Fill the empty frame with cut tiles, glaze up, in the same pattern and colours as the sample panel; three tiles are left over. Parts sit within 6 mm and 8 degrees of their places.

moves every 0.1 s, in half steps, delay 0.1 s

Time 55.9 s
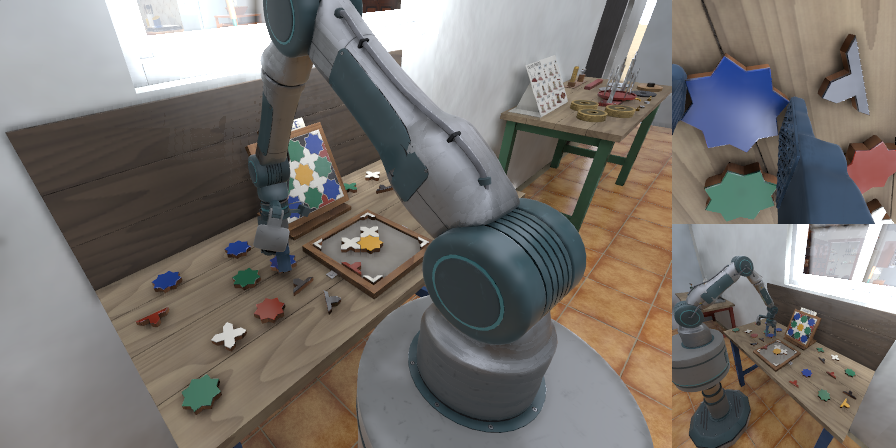C534 R461644421504598481523481405064e493504388

R554446530500494500500
R577462541500492500500
R593480547500490500500
R594494548500488500500
R588504545501490497500
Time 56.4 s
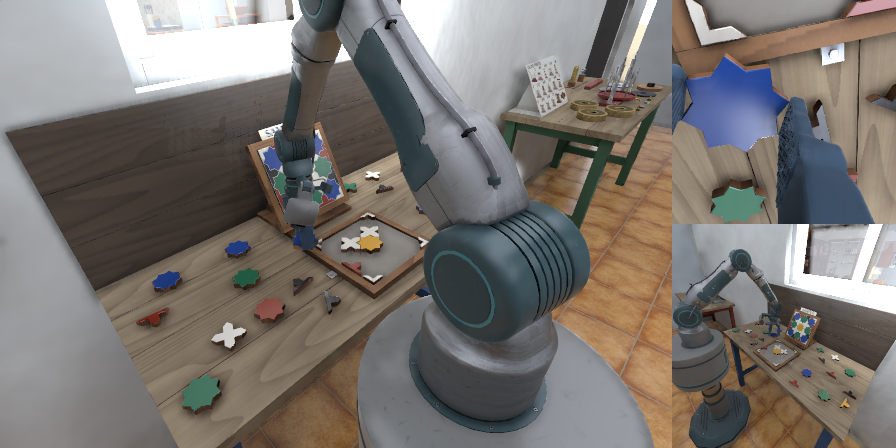C534 R480636432505598481530481407064e506499391

R571512537501492497500
R552518526502494499500
R534518515502494499500
R517512508
R508506503
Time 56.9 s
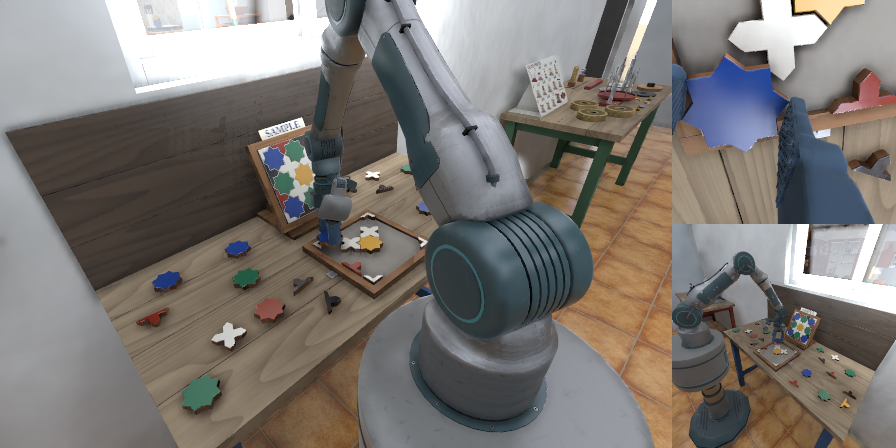C534 R493640438507598482535481408064e511502396

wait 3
R499498498
hold
R498498496
R498498496
R499498498
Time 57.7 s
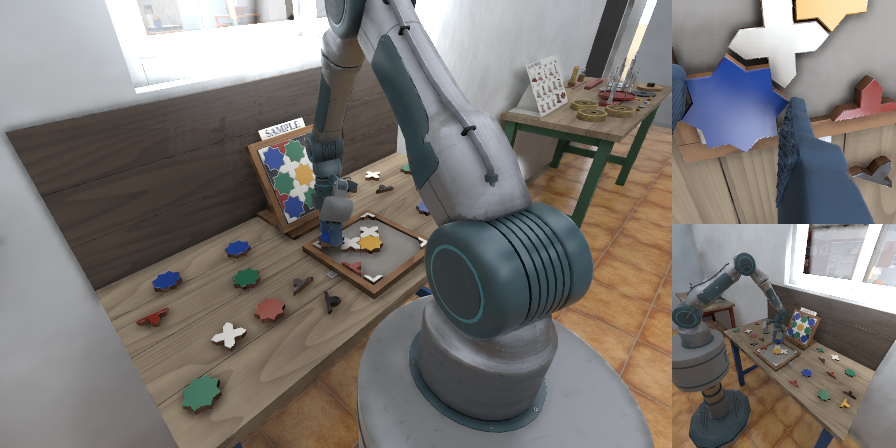C534 R493641438507598482535481408064e511502396

hold
hold
R502500499
R502506499
R502510499
R500512500
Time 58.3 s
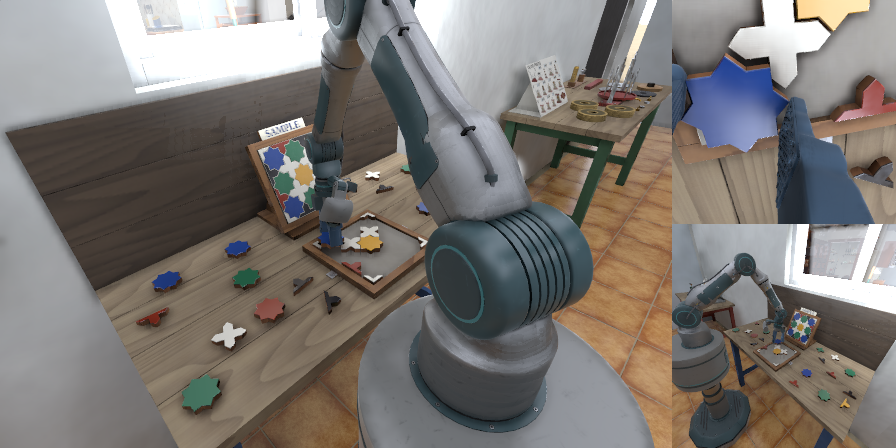C534 R493642439507598482535481408064e511503397

R499512498
R501510497
R503506496
R503502496
hold
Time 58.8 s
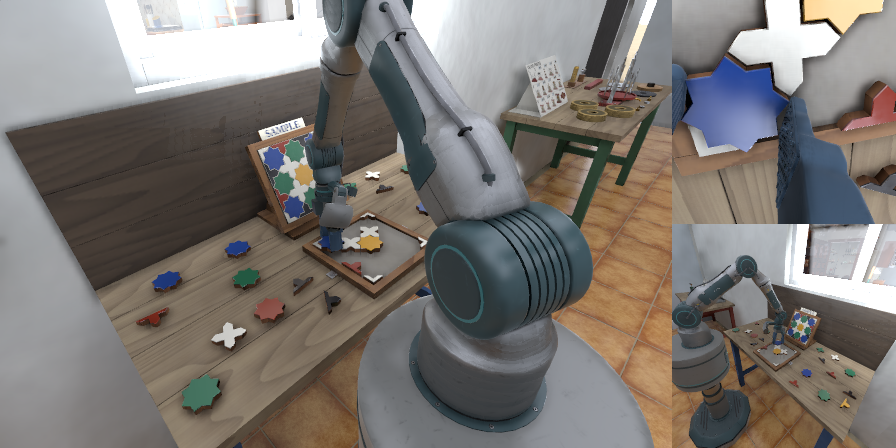C534 R493645439507598482535481408064e510505398

R501498497500500500510
R501498497500500500506
hold
hold
R499496498
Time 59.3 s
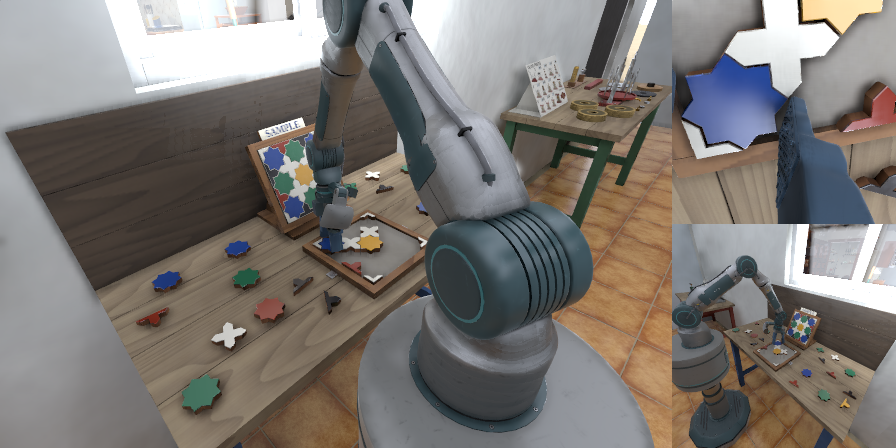C534 R493646438507598482535481408070e510505398

R499488498
R498476496
R486466489
R468460480500498500475
R444466467500496500500
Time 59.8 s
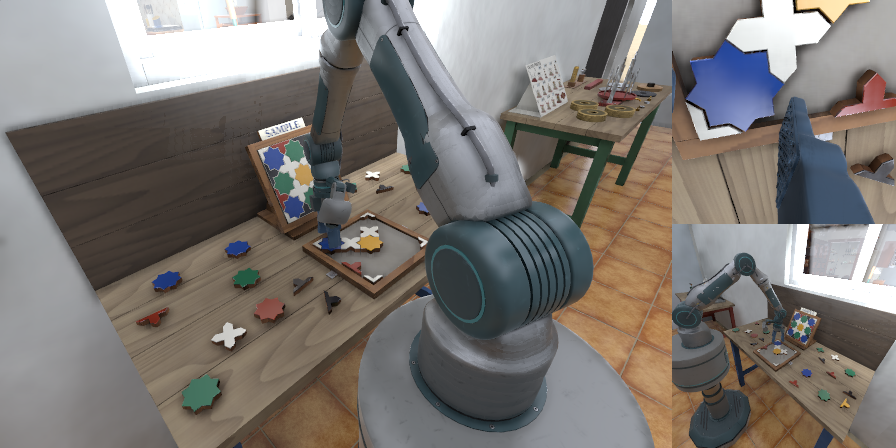C534 R490640437507598482536481409069e510501395

R426476456500494500500
R411486447497492499500
R405492443497492499500
R402496443498492501500
R404498442498492501500
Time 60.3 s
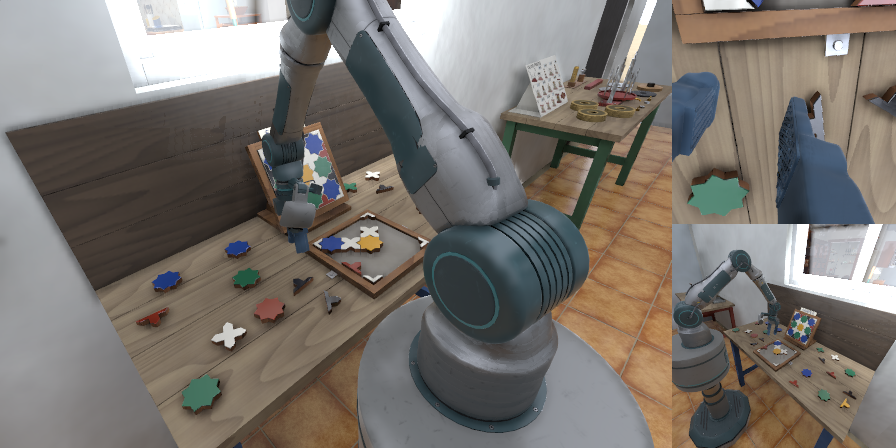C534 R467636423509598482541480411045e497499386

R404498442498492501500
R402498443498492501500
R402496443498492501500
R404498442498492501500
R402498443498492501500
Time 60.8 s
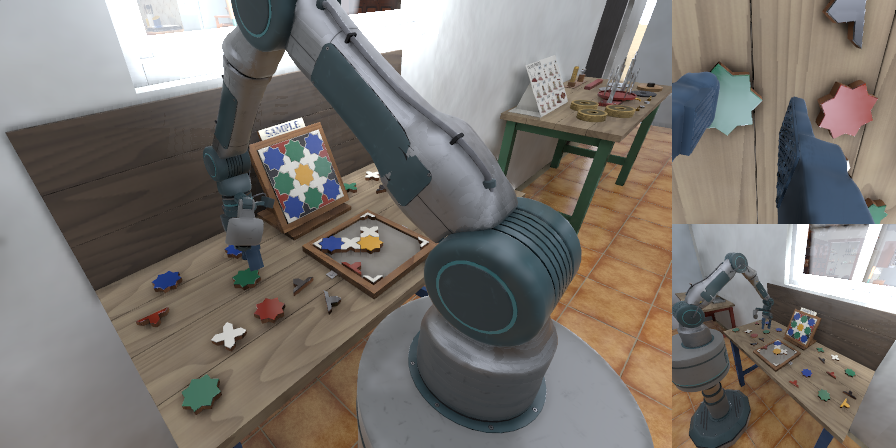C534 R441636408511598482548479415045e482503377

R403498444496492502500
R405498443496494502500
R405498443498494501500
R404498442498492501500
R405500443498492501500
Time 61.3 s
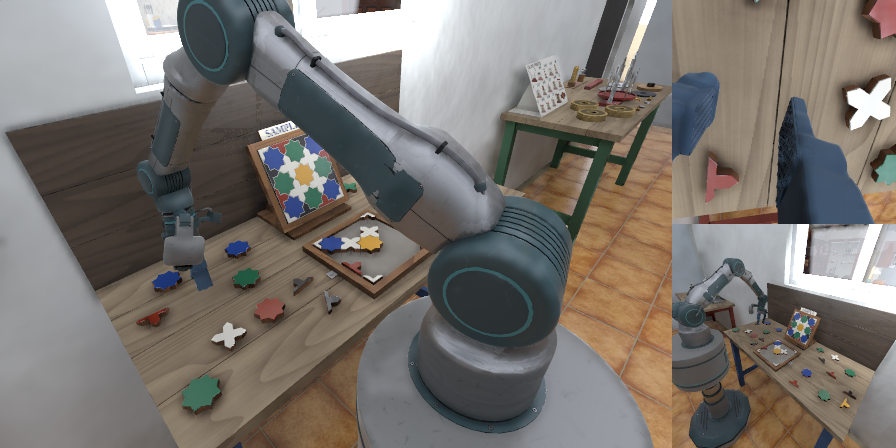C534 R415636393514597481553477419045e468511368

R413504448498492501500
R425508454499494503500
R443514465499496503500
R459516475
R478514486498498501500
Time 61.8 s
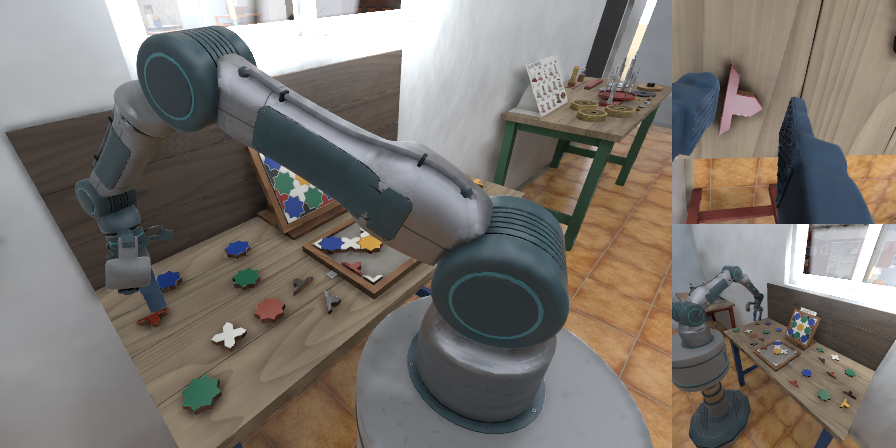C534 R396640382515597481557476422045e458522362

R488508493
hold
R501498497501500502500
hold
hold
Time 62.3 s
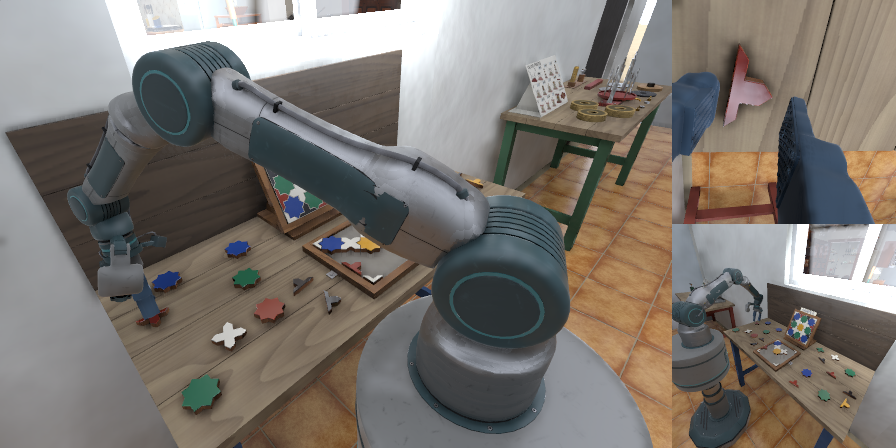C534 R395641381514597481558476422045e457524361

hold
hold
R504496500
R505494502
hold
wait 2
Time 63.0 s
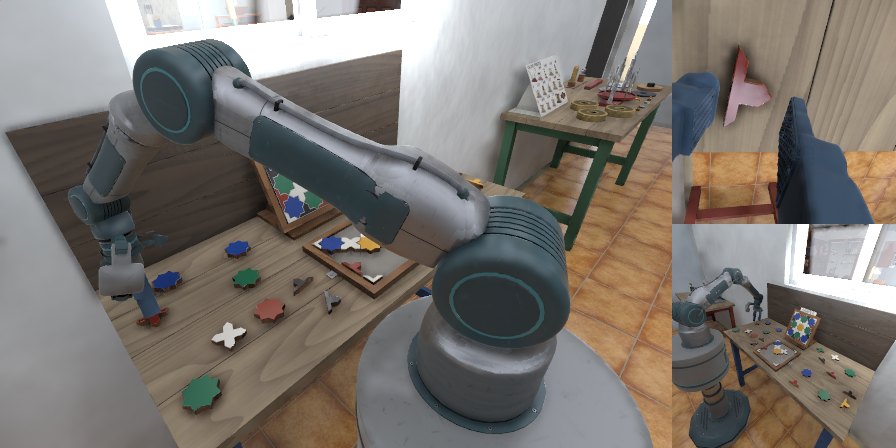C534 R395641381514597481558476422045e457524361

R501512497500502500500
R499526498500504500500
R501532497
R502530499
R504522498
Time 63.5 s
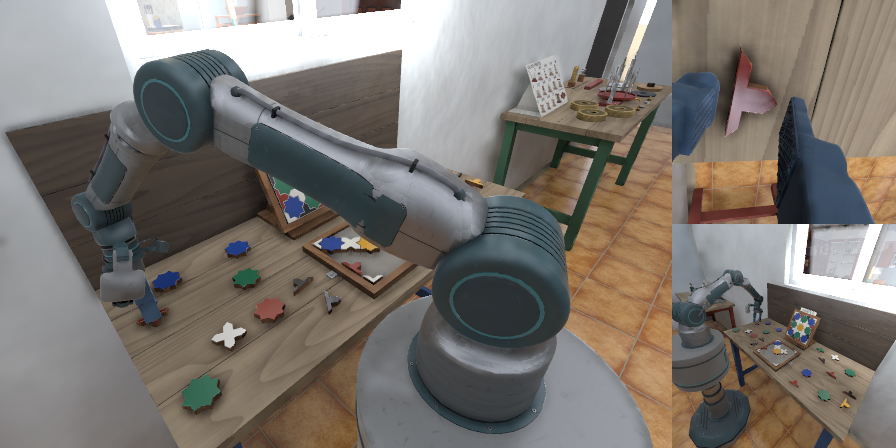C534 R394646381514597480557476421045e455528362

R504514498
hold
R502500499
hold
R502498499500500500478
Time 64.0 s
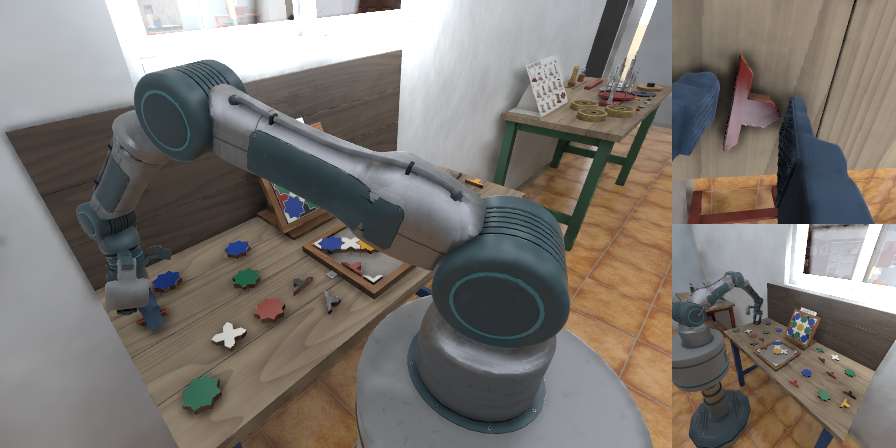C534 R394650381514597480557476421045e455530362

hold
hold
hold
hold
hold
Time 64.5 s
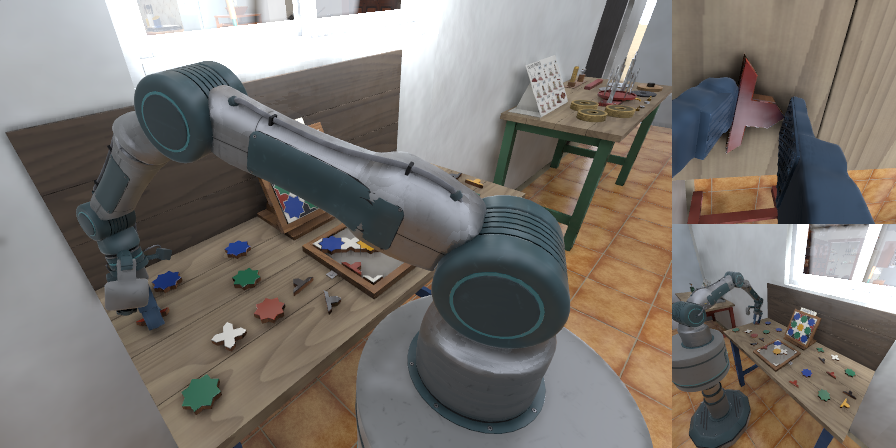C534 R394650381514597480557476421033e455530362

R504490498
R504480498
R508466503
R515454508
R534446519
R557450535500498500500
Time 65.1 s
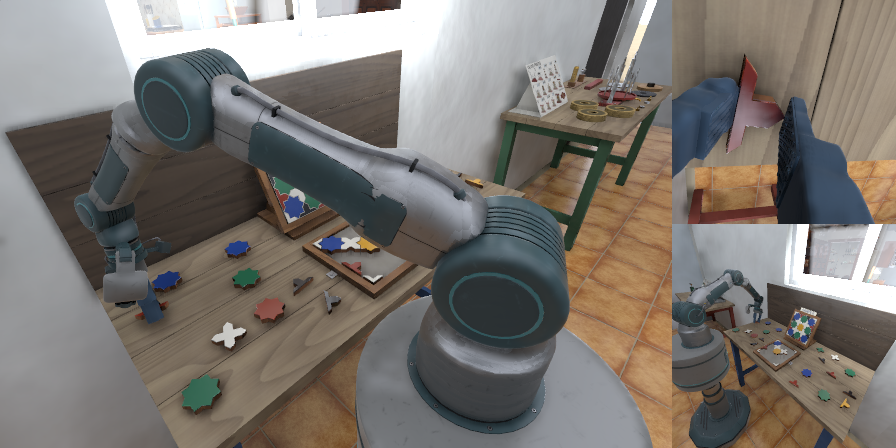C534 R396643383514597480557476421033e458522363

R577462550500496500500
R588476560
R594488564501496497500
R597494565501496497500
R599496564501496497500
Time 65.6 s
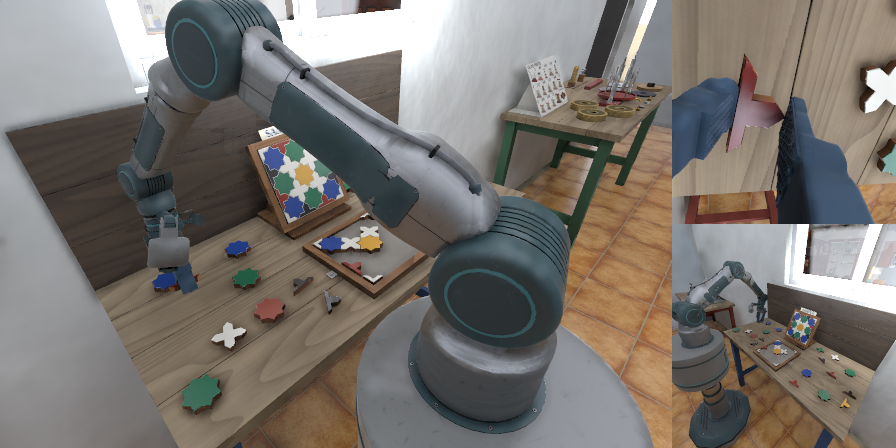C534 R417636397514597481559476423033e470511371

R599496564500496500500
R597496565500496500500
R597498565502496499500
R597498565501496497500
R597496565501496497500
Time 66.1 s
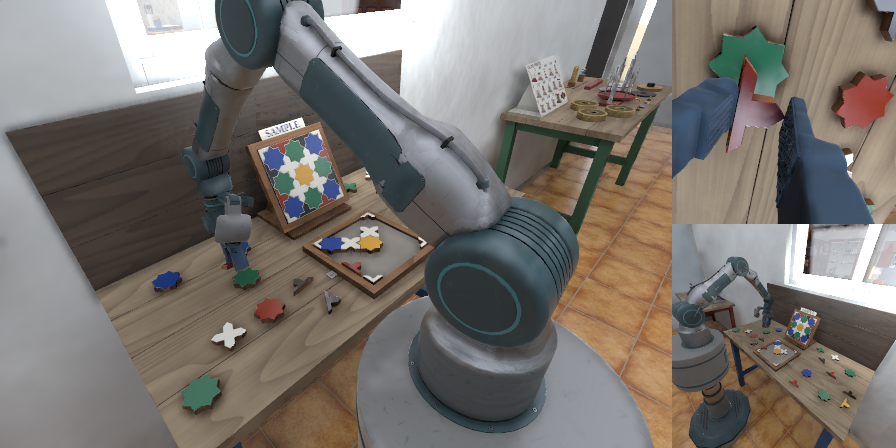C534 R442636415515597481562476425033e483506381

R597496565502496499500
R597498565502496499500
R597498565
R597496565500496500500
R597496565
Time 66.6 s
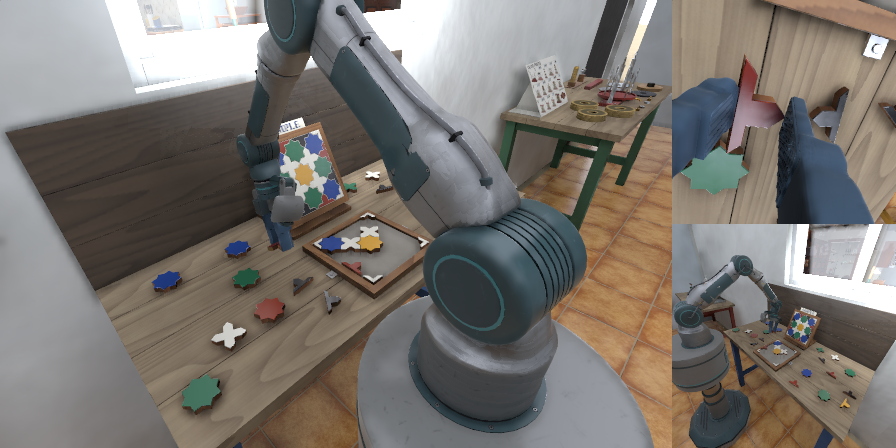C534 R467636432516597482564476427033e497505391

R597498565502496499500
R593502560501496497500
R583506554501496497500
R568512545
R549518534502498499500
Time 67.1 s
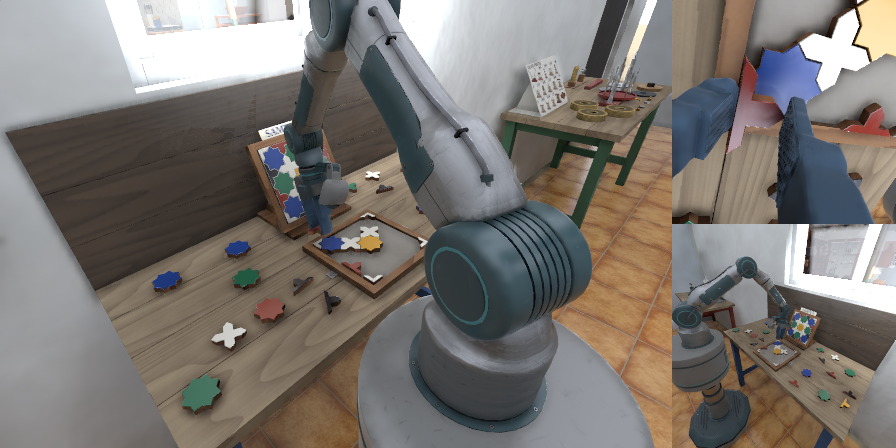C534 R491637448516597482566475429033e509508399

R533516522
R518512509
R508506503
hold
hold
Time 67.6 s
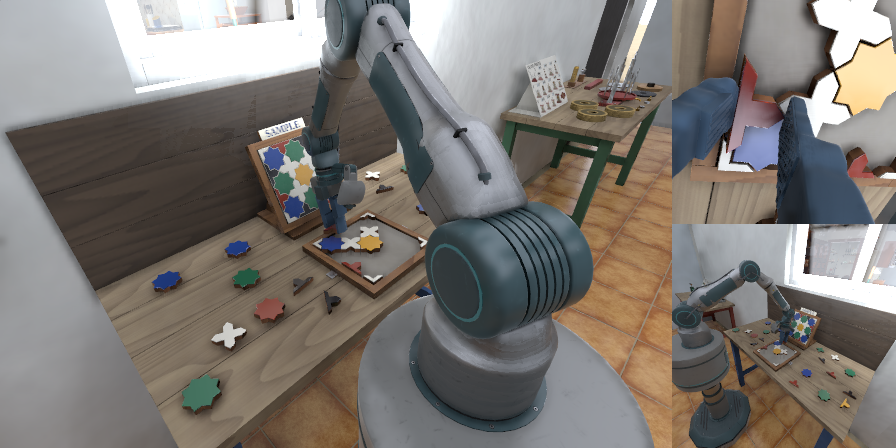C534 R497641453517597482567476429033e511510402

hold
hold
hold
R498498496
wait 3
R499502498
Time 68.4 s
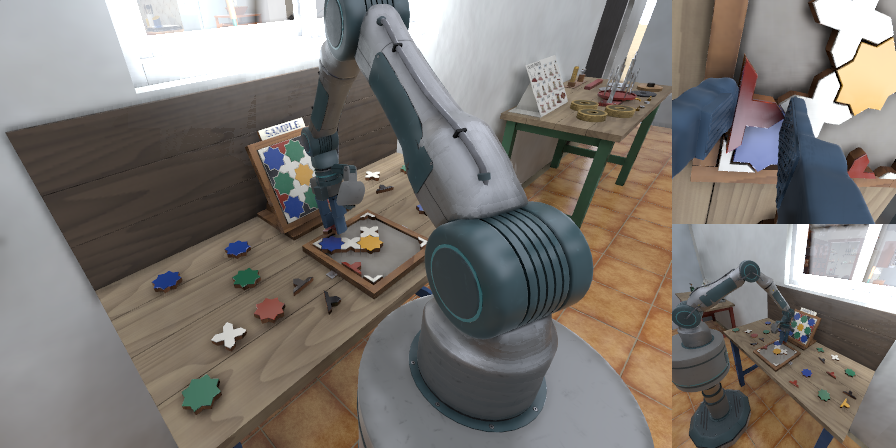C534 R496641453517597482567476429033e510510402

R497508499500502500500
R497512499
R500512500
R501512497
R501510497
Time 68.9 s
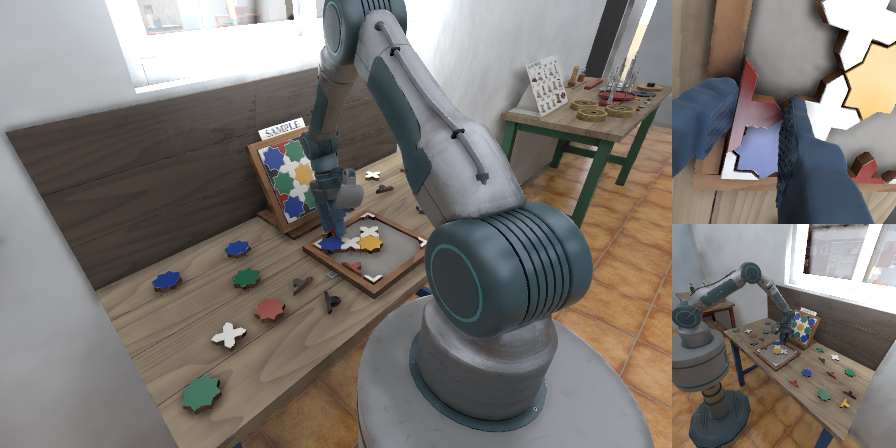C534 R496644453517597482566476429033e510513403

R501506497
R501502497
R503500496
R503498496500500500510
R502498499500500500506
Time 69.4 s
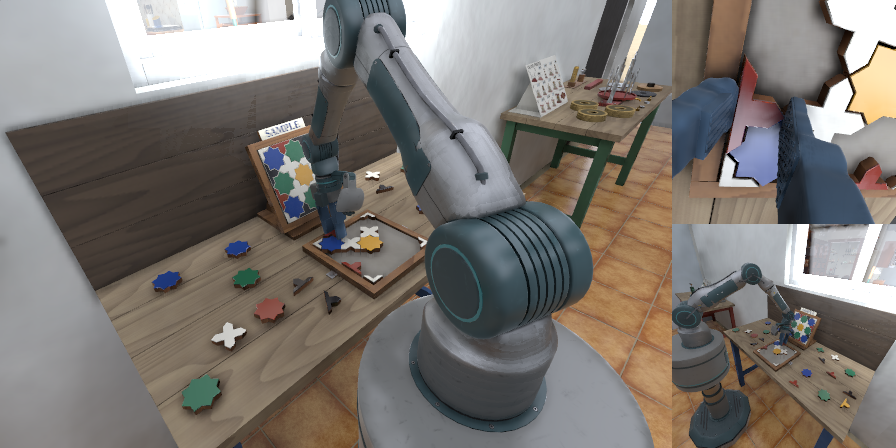C534 R496646453517597482566476429033e510513404

hold
hold
R499498498
R501490497
R498480496
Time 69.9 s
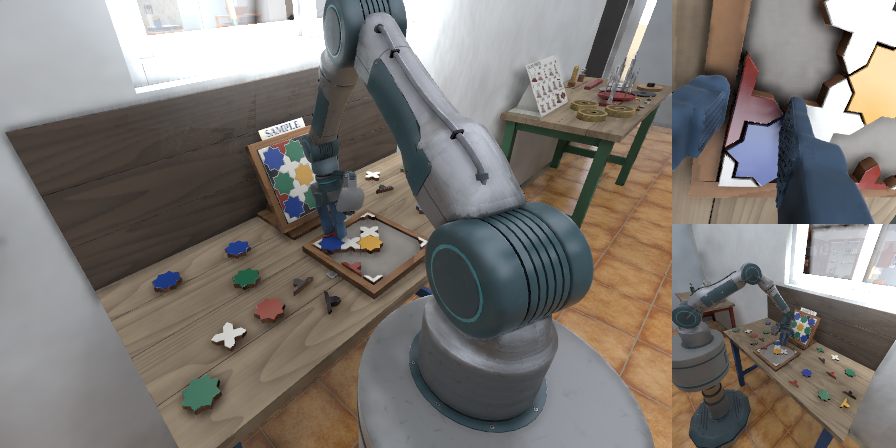C534 R496645453517597482566476429039e510513404

R489468490500496500500
R475462481501492502538
R454466469503488501500
R437472461503484501500
R420482458500480500500
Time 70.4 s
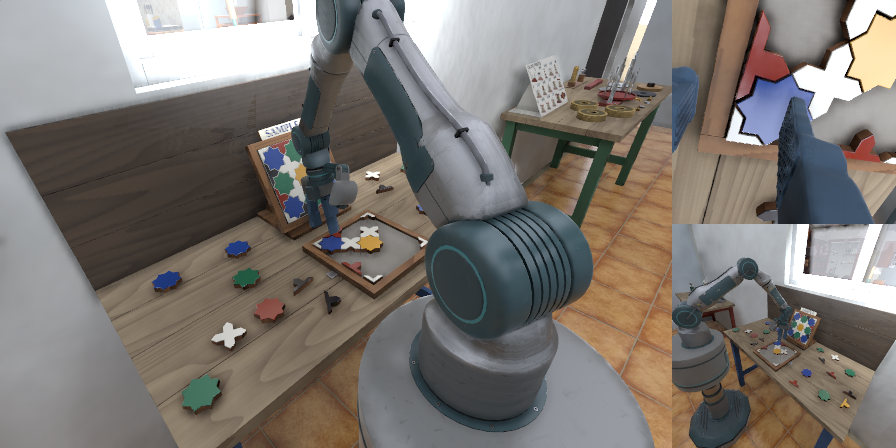C534 R487637447517597485572477434077e505506397

R412490460499478503500
R405496468501476502500
R404496475501476502500
R403498486501476502500
R401498496500476504500
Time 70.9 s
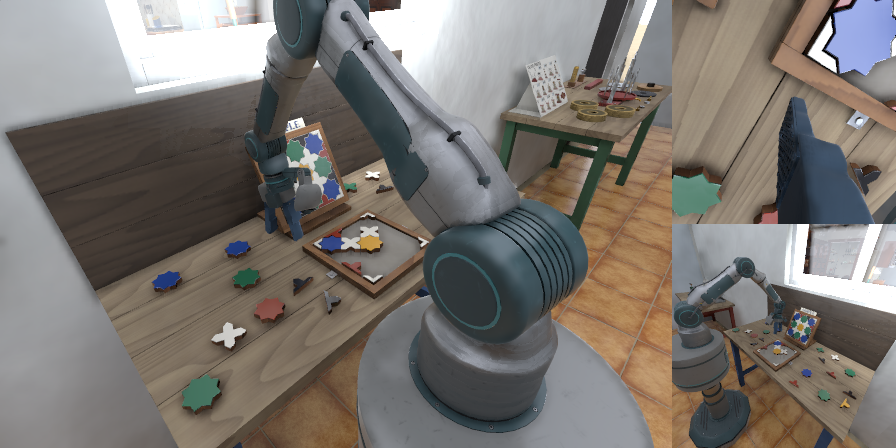C534 R462636440520598490584478451077e492508390

R401500507500476504500
R405502514502476504500
R415506521502478504500
R427510524502482504500
R446514521502488504500
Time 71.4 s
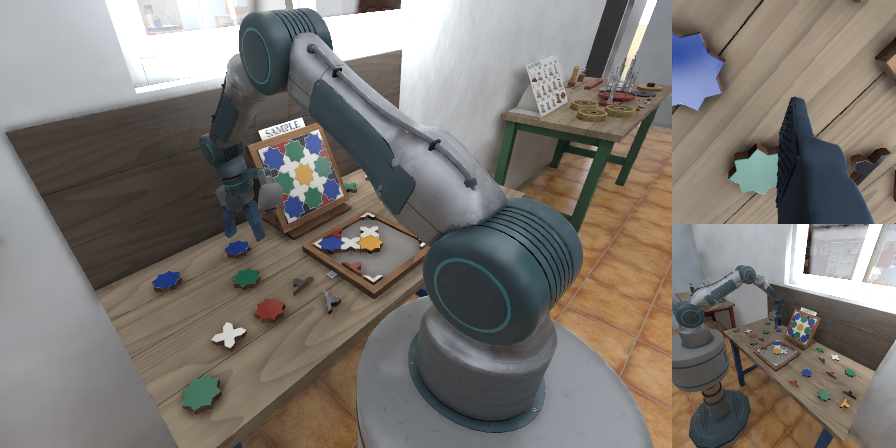C534 R438638444519598494593480469077e480521390

R462514518501490502500
R478512510501494502500
R489508505
R498502501
hold
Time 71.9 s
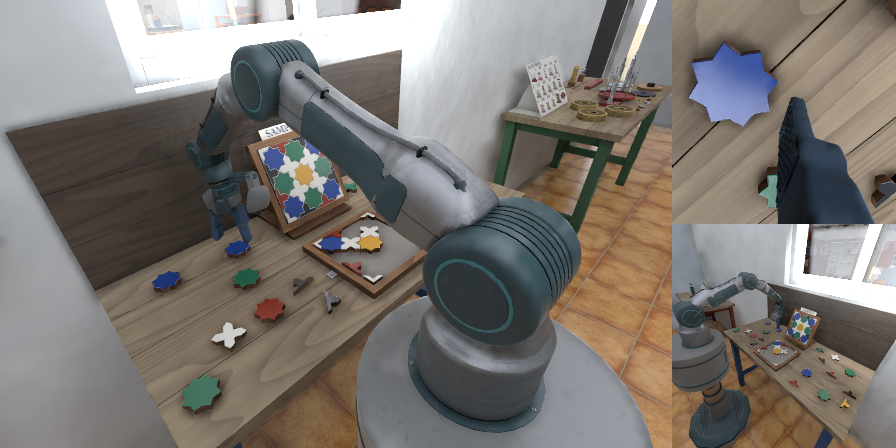C534 R432641446519598495594481474077e476528391

hold
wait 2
R505496502
hold
R504496500
hold
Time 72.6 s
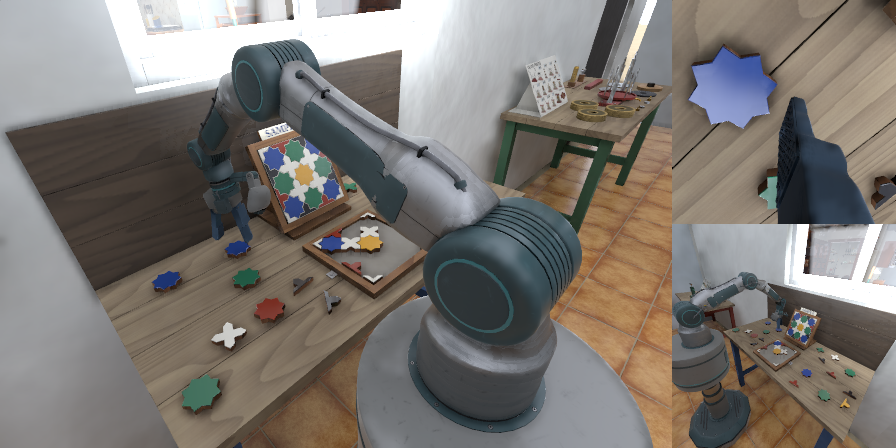C534 R432641447519598495594481473077e477528391

hold
R501510497500498500500
R500524496
R500534496
R501532497
R504522498
